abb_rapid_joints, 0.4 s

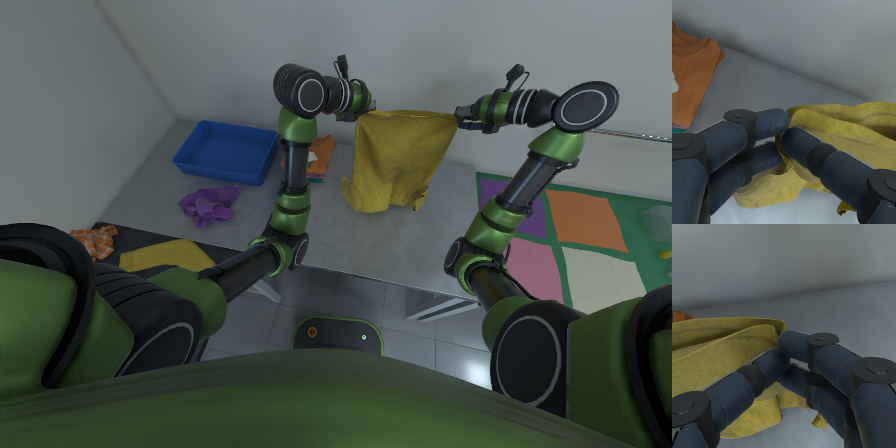R joints 21 33 121 65 -105 109, 632 -274 388, 67 13 -73, -6 -97 -22, 0, tips 0 -6 146, 12 5 148, -12 3 148. L joints -16 33 121 34 -93 120, 638 0 387, 66 -15 -73, 4 -97 24, 0, tips 0 7 143, 12 -6 145, -12 -7 145. Torso joints 598. Base. Head 5 62. Camera 99 4 784, 46 4 -88, 9 -100 0
T_ROB_R: MoveAbsJ [20.7,33.3,120.5,64.6,-105.2,108.9], vmax, fine, tool0;
T_ROB_R: g_MoveTo 0.0;
T_ROB_R: Set_thumb [0.0,-6.2,145.9];
T_ROB_R: Set_index [11.5,5.0,147.6];
T_ROB_R: Set_middle [-11.5,3.0,147.8];
T_ROB_L: MoveAbsJ [-16.3,32.8,121.0,34.1,-92.7,119.9], vmax, fine, tool0;
T_ROB_L: g_MoveTo 0.0;
T_ROB_L: Set_thumb [0.0,7.2,142.9];
T_ROB_L: Set_index [11.5,-5.7,144.6];
T_ROB_L: Set_middle [-11.5,-6.7,145.0];
Set_torso [597.6];
Set_base [0.0,0.0,0.0];
Set_head [5.1,62.0];

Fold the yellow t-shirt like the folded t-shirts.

T_ROB_R: MoveAbsJ [20.8,40.5,123.0,67.9,-108.1,116.5], vmax, fine, tool0;
T_ROB_R: Set_thumb [0.0,13.2,135.6];
T_ROB_R: Set_index [11.5,-11.3,139.8];
T_ROB_R: Set_middle [-11.5,-13.6,139.1];
T_ROB_L: MoveAbsJ [-16.0,39.8,124.8,33.9,-100.2,125.1], vmax, fine, tool0;
T_ROB_L: Set_thumb [0.0,-3.8,137.7];
T_ROB_L: Set_index [11.5,1.1,141.4];
T_ROB_L: Set_middle [-11.5,2.2,141.1];
Set_base [-0.1,0.0,0.0];
